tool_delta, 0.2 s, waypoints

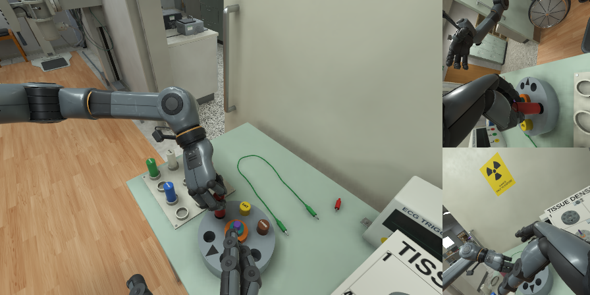R -43 274 101, -29 29 91, 94 -11 33, 96, tips 17 -13 122, 29 106 123, 6 107 125, -18 107 121. L -16 429 305, 49 87 1, 1 -1 100, 18, tips 16 -29 123, 25 -64 124, 6 -62 124, -14 -42 57. Base. Camera 554, -1 67 74, 100 2 0

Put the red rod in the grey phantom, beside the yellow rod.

R500500500 L502500504500502500485t505466485i499517494m500518491r500501500 B500500500
